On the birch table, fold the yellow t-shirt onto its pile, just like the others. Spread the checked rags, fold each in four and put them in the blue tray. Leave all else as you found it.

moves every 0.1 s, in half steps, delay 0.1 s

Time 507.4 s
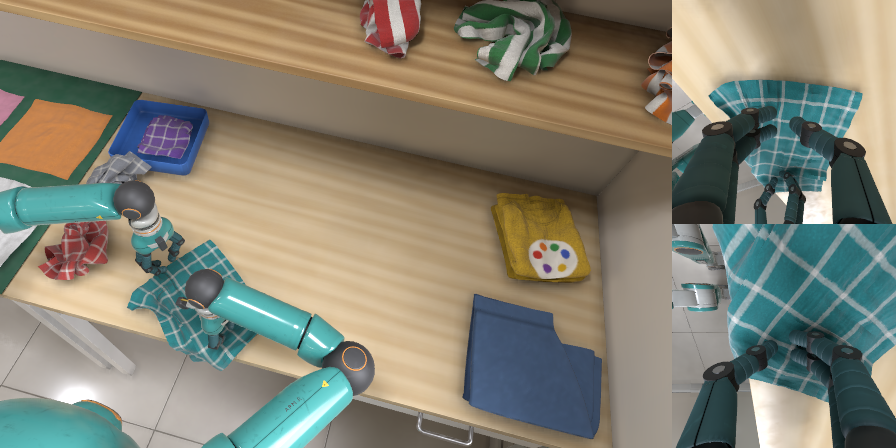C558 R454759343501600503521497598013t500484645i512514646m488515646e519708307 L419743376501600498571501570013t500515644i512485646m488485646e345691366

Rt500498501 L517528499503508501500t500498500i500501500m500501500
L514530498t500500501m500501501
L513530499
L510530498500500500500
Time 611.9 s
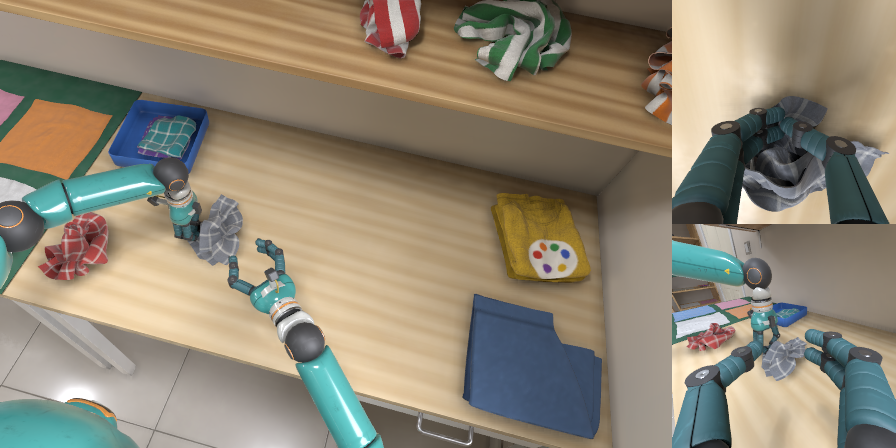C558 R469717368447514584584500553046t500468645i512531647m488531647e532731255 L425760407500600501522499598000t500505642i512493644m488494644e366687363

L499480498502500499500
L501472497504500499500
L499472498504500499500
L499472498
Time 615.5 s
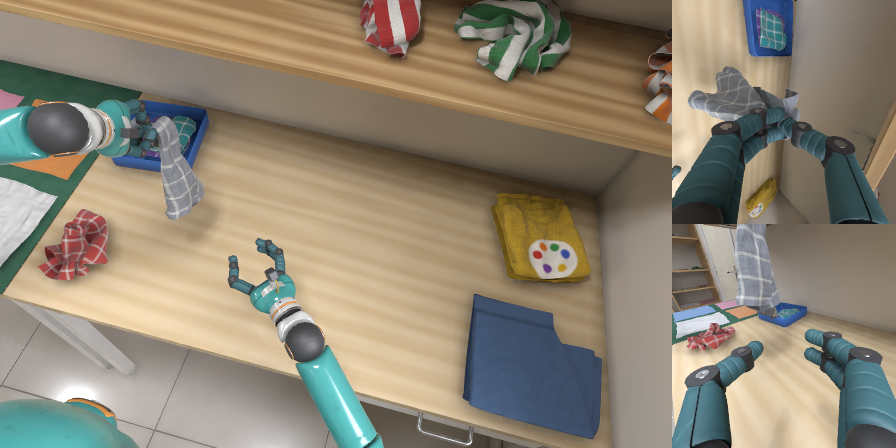C558 R469717369447514584584500554046t500468645i512531647m488531647e532730255 L424661401515571569515429569000t500504642i512493644m488494644e344635346

hold
hold
hold
hold
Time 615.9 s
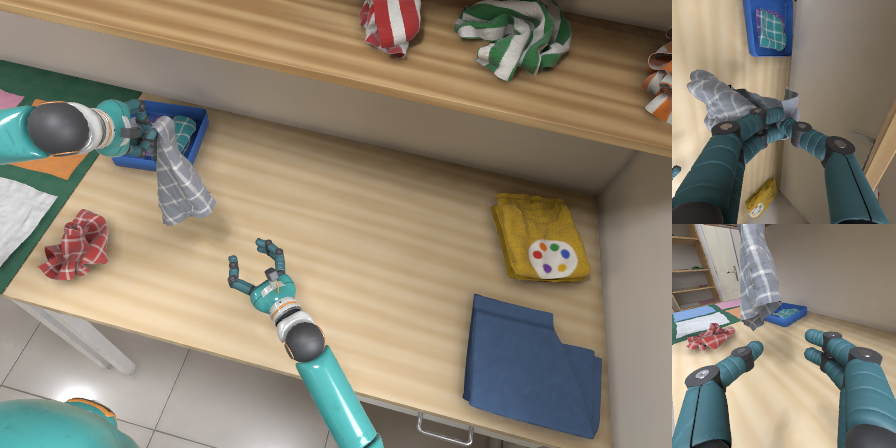C558 R469717369447514584584500553046t500468645i512531647m488531647e532730255 L425661401515571569515429569000t500504642i512493644m488494644e344635346

hold
hold
hold
hold
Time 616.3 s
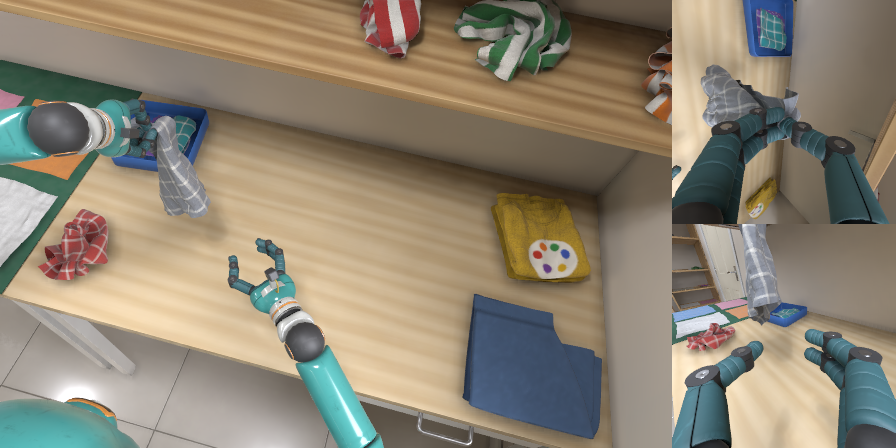C558 R469717369447514584584500554046t500468645i512531647m488531647e532730255 L425662401515571569515429569000t500504642i512493644m488494644e344635347

hold
hold
hold
hold
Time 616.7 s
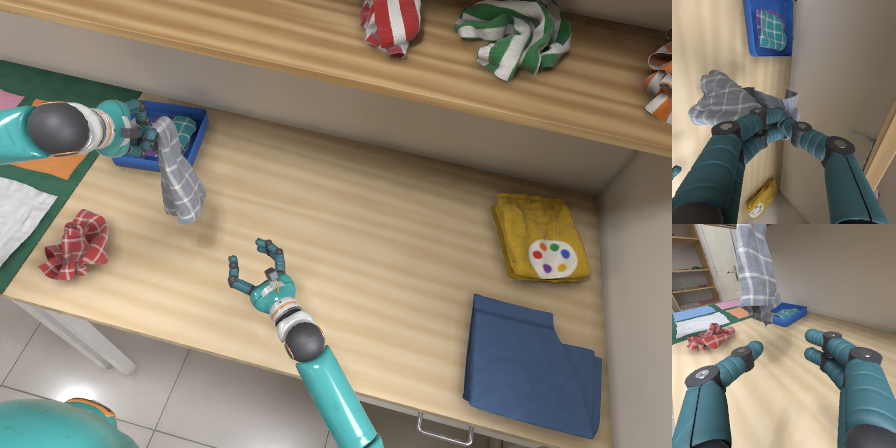C558 R469717369447514584584500554046t500468645i512531647m488531647e532730255 L425662401515571569515429569000t500504642i512493644m488494644e344635347

hold
hold
hold
hold
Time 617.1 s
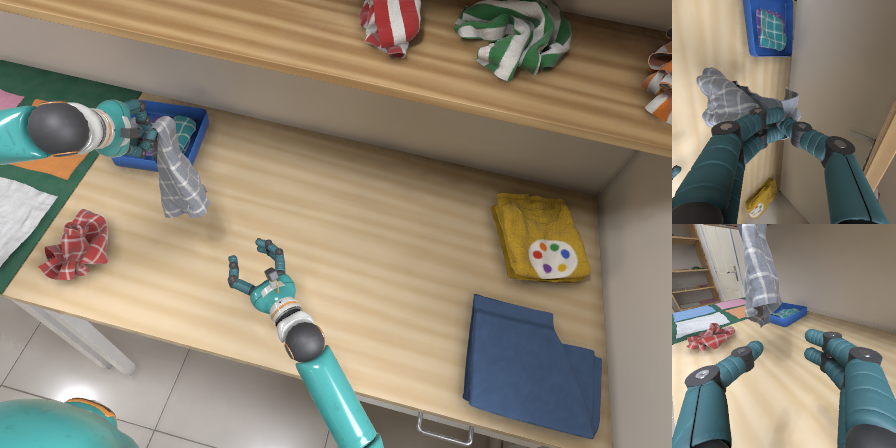C558 R469717369447514584584500554046t500468645i512531647m488531647e532730255 L425662401515571569515429569000t500504642i512493644m488494644e344635347

hold
hold
hold
hold
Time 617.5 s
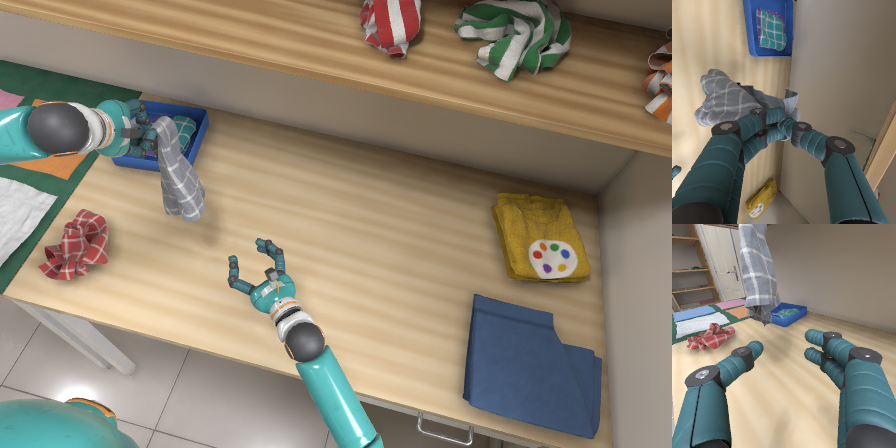C558 R469717369447514584584500554046t500468645i512531647m488531647e532730255 L425662401515571569515429569000t500504642i512493644m488494644e344635347

hold
hold
hold
hold
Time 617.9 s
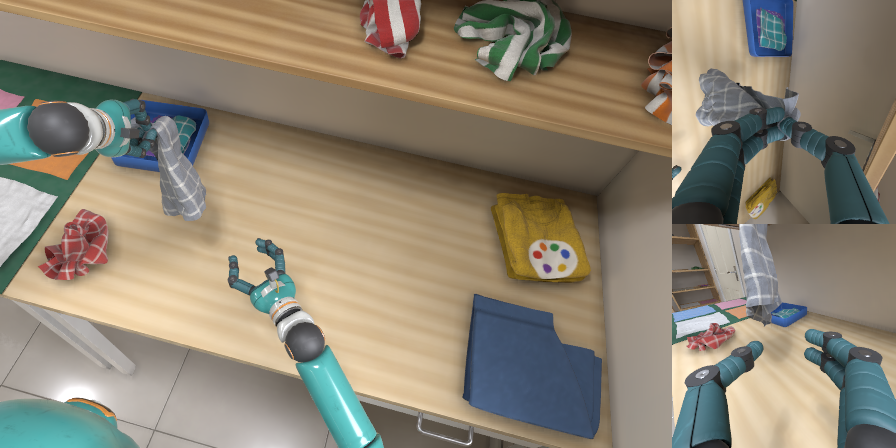C558 R469717369447514584584500553046t500468645i512531647m488531647e532730255 L425662401515571569515429569000t500504642i512493644m488494644e344635347

hold
hold
hold
hold
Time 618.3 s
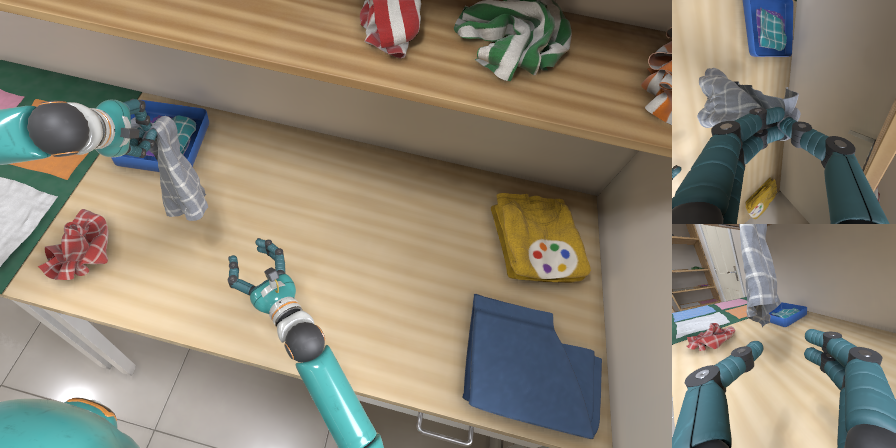C558 R469717369447514584584500554046t500468645i512531647m488531647e532730255 L425662401515571569515429569000t500504642i512493644m488494644e344635347

hold
hold
hold
hold
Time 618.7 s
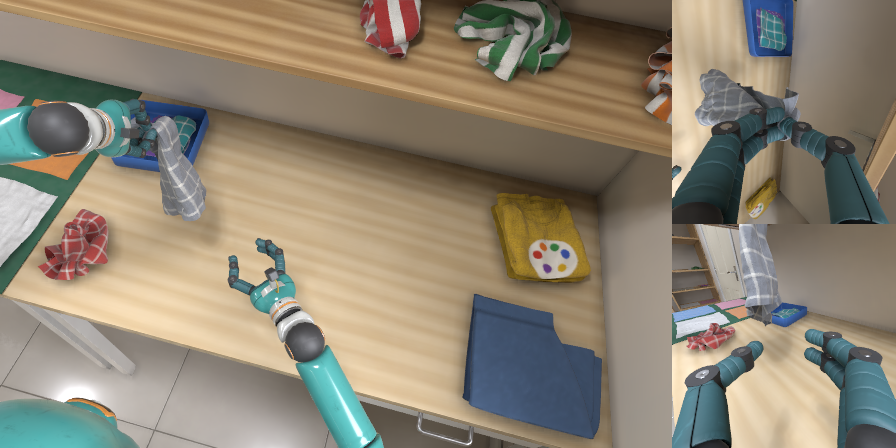C558 R469717369447514584584500554046t500468645i512531647m488531647e532730255 L425662401515571569515429569000t500504642i512493644m488494644e344635347

hold
hold
hold
hold
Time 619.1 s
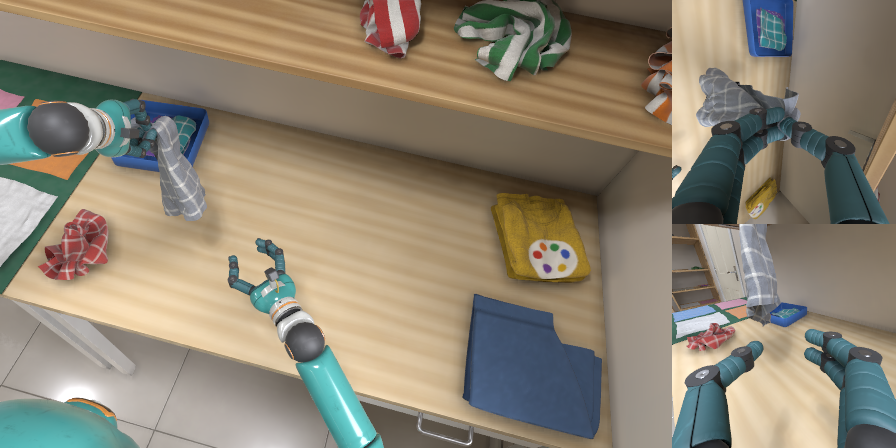C558 R469717369447514584584500553046t500468645i512531647m488531647e532730255 L425662401515571569515429569000t500504642i512493644m488494644e344635347

hold
hold
hold
hold
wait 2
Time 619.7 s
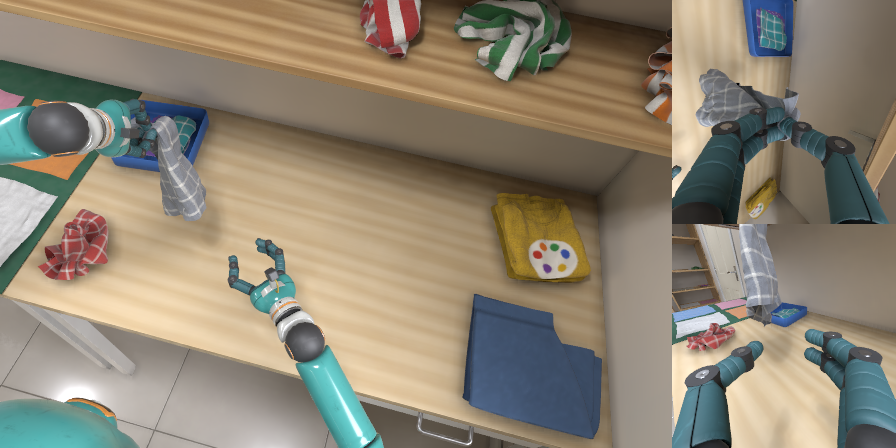C558 R469717369447514584584500554046t500468645i512531647m488531647e532730255 L425662401515571569515429569000t500504642i512493644m488494644e344635347

hold
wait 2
R495498504503498503500 L501492497500506500500
R490496509506496504500 L502482493500510500500
R485496513508494506500 L501474491500512500500
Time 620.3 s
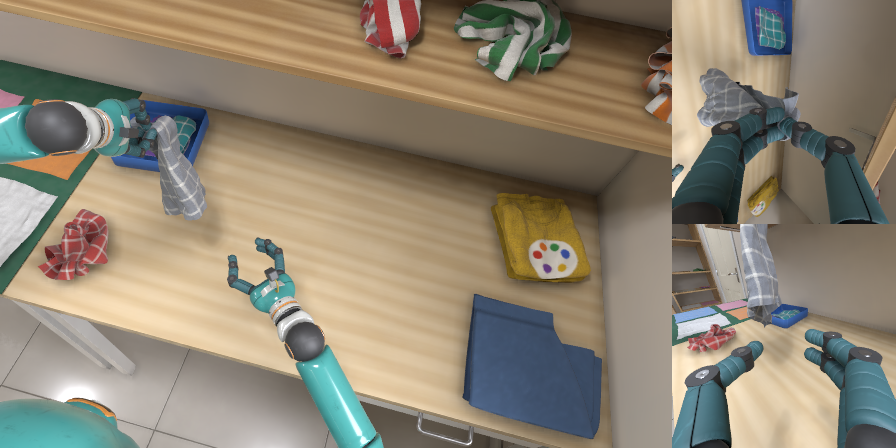C558 R468717369446512583584500555046t500468645i512531647m488531647e531731256 L425660401517571568518429569000t500504642i512493644m488494644e343635346

R483494514509492508500 L503468489500516500500
R482494514510490511500 L504464486500518500500
R480492517512490511500 L504460486499520498500
R480492521514490510500 L503458484499522498500e489506504
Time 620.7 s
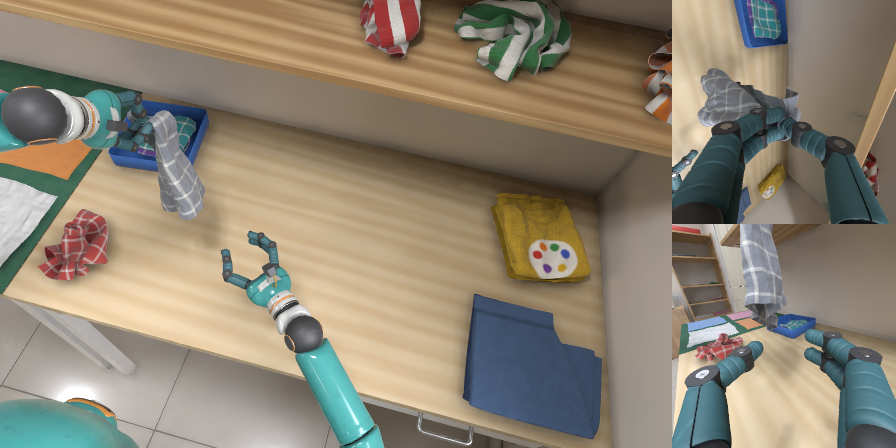C558 R464715373440502580580501560046t500468645i512531647m488531647e531731260 L426652398526571566526429566000t500504642i512493644m488494644e340634345

R478492522514490512500 L503458484500522500500e491508505
R478494522513490513500 L503456484500522500500
R478492522514488512500 L505454484500524500500i500518491
R475492521514488512500 L505454484500524500500
